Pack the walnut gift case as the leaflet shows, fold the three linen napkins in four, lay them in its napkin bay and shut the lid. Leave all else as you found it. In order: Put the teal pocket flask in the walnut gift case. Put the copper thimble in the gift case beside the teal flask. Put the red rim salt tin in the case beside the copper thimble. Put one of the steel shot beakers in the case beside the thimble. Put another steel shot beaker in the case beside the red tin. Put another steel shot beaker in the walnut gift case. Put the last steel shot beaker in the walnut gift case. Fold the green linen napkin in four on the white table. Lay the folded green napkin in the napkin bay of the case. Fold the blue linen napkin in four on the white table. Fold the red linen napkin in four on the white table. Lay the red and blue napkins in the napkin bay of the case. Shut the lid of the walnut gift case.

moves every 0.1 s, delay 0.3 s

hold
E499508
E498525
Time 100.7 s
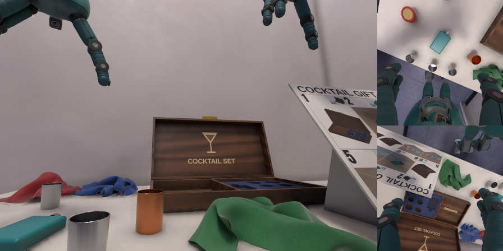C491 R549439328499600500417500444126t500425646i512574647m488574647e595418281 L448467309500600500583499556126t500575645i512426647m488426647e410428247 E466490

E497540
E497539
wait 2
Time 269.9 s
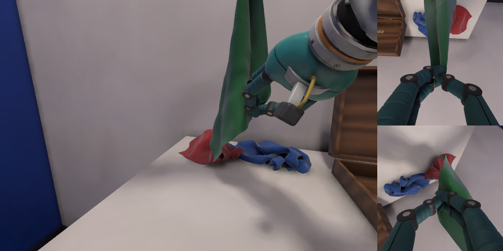C514 R533512331490553584414452520000t500496646i512500645m488506648e602460251 L525449343524575562407500536000t500499643i512499646m488499647e439416291 E520514

hold
hold
hold
hold
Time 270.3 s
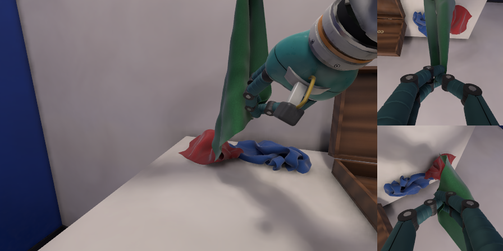C514 R533512331490553584414452520000t500497646i512499646m488506648e602460251 L525449343524575562407500536000t500499643i512499646m488499647e439416291 E520514

hold
hold
hold
hold
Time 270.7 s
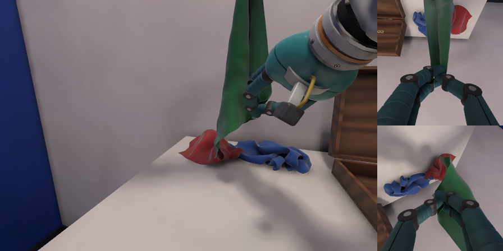C514 R533512331490553584414452520000t500497646i512499646m488506648e602460251 L525449343524575562407500536000t500499643i512499646m488499647e439416291 E520514

hold
hold
hold
hold
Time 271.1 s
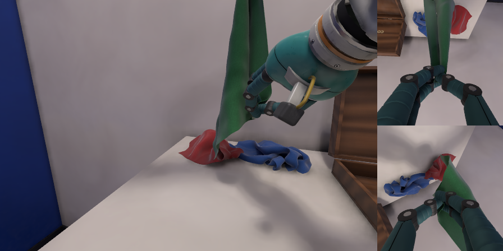C514 R533512331490553584414452520000t500497646i512499646m488506648e602460251 L525449343524575562407500536000t500499643i512499646m488499647e439416291 E520514

hold
hold
hold
hold
hold
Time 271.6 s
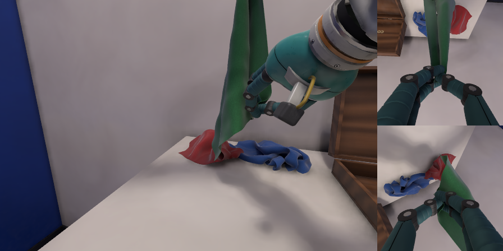C514 R533512331490553584414452520000t500497646i512499646m488506648e602460251 L525449343524575562407500536000t500499643i512499646m488499647e439416291 E520514

hold
R501499499500499500500 L498500500
R502498499499497500500 L497501500499500500500
R503497498497496500500 L494502500
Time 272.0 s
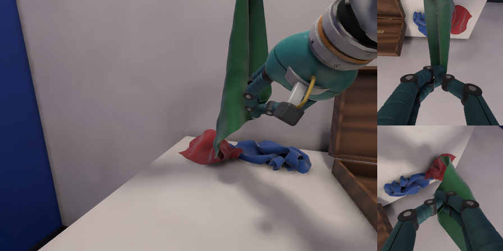C514 R533512331490553584414452520000t500497646i512499646m488506648e602460251 L525449343524575562407500536000t500499643i512499646m488499647e439416291 E520514

R505496497496495500500 L492503500498500501500
R505495495496493500500 L490504500497500501500
R505494495496492500500t500524485e507483487 L489504500497499501500
R505494495495492500500e505482488 L489504500497499501500
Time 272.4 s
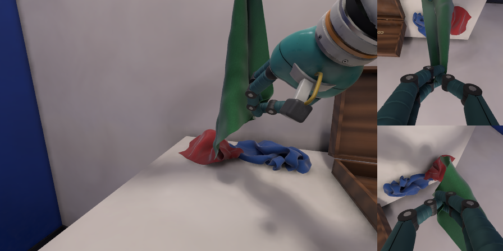C514 R533511331486555582414453517000t500497646i512499646m488506648e604458248 L523450343524576561407500536000t500499643i512499646m488499647e437416291 E520514

R506494496495492499500 L489504500497500501500
R506495495495492499500 L489505501497500501500
R505493496496492499500 L489503500498500501500
R505494495495493498500 L489503499498500501500
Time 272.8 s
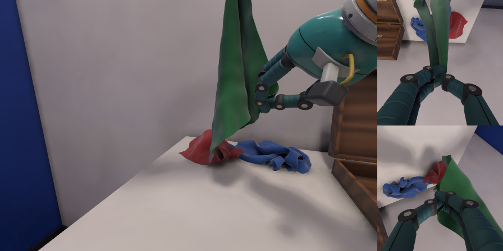C514 R535509328477560576412454510000t500497645i512499645m488506648e607451243 L519451343522579558407500536000t500499643i512499646m488499647e433417292 E520514

R505494495495493498500 L489504500497500501500
R506494495496492498500 L489504501497499501500
R506495496496492498500 L489504501497499501500
R506494496495492498500 L489504500497500501500
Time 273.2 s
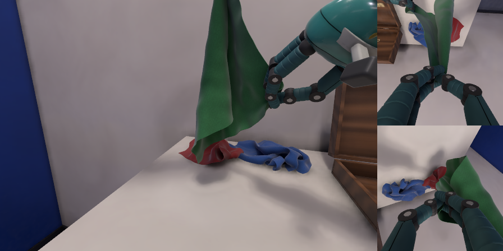C514 R537506326470566569410456503000t500498645i512498645m488506649e608444238 L514453343521581555407500536000t500499643i512500646m488499647e429418292 E520514

R505493496496492498500e498488494 L489504499498500501500
R505494496496492497500e499492495 L489504499498500501500
R505494496496493497500e501498497 L490504500497500501500
R504493496496493497500e502501498 L491504500497500501500
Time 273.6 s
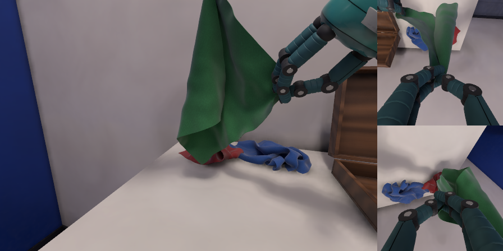C514 R540503324464571561409458495000t500498645i512498645m488506649e607438235 L509455343520583552407500536000t500499643i512500646m488499647e426419292 E520514

R504495496495492496500e502503500 L491505499497499501500
R503493496496492496500 L491503498498499501500
R502494495496493496500 L491505498498500501500
R502493495496493495500 L491505498497500501500
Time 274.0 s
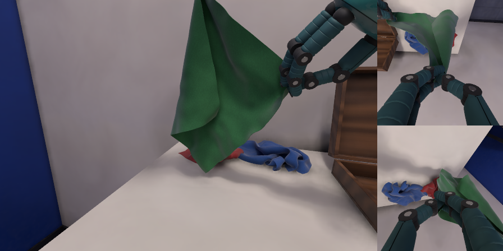C514 R541501322461576552409461487000t500498645i512498645m488506649e608438234 L505457343519585548407500536000t500499643i512500646m488499647e423420293 E520514

R501493496496493495500 L492505497497500501500
R501493497496494495500 L493505497497500501500
R501493496497494494500 L494506497498500501500
R501493496497493494500 L494506496498500501500
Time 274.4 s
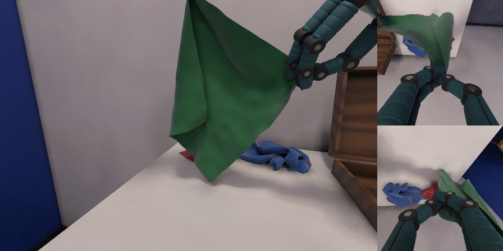C514 R542498320460581543408466479000t500499645i512498645m488506649e608438235 L501459342518587546407500536000t500499643i512500646m488499647e420421292 E520514

R500493496497494494500 L494506496497500501500
R500492496497494493500 L494506496497500501500
R500492496497494493500 L495506495498500501500
R499493496497494493500 L495506495498500501500i500516491
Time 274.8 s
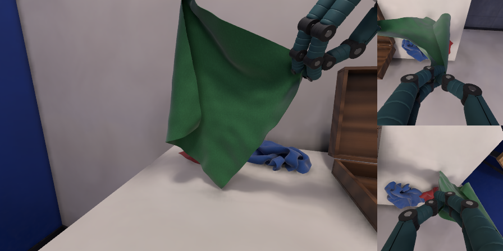C514 R543495318463586535408472472000t500499645i512498645m488506649e605437237 L498461340517589543407500536000t500499643i512500646m488499647e418422292 E520514

R499493495498494493500 L494505495497500501500
R500492496498494493500 L494505495497500501500
R500492496498494493500 L495506495498500501500
R499493496498493493500e490490503 L495506496498500501500
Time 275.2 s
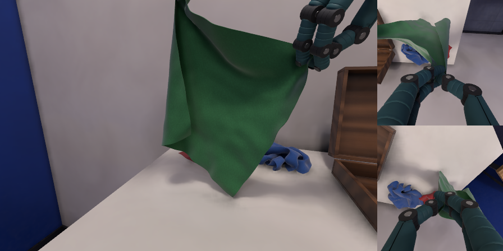C514 R542492316469591528409480464000t500499645i512498645m488506649e602434238 L496464338516591539407500536000t500499643i512500646m488499647e416423292 E520514

R500493496499493493500 L495506496497499501500
R499493496499494492500 L495506495497499501500
R499493495499494492500 L495506495498500501500
R499492495499493492500 L494506495498500501500
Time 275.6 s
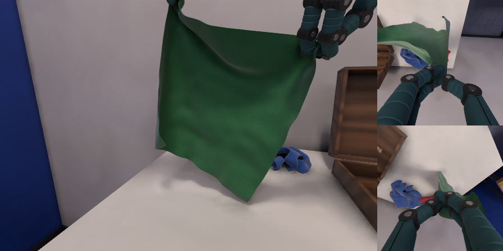C514 R542488314476594523411489456000t500499645i512498645m488506649e599430239 L493466336514592536407500536000t500499643i512500646m488499647e414424292 E520514

R500492496500493493500 L495506495497500501500
R500493496500493493500t500522486 L495506496497500501500
R500493496500493492500 L495506496497500501500
R499492496500493492500 L495506495498500501500
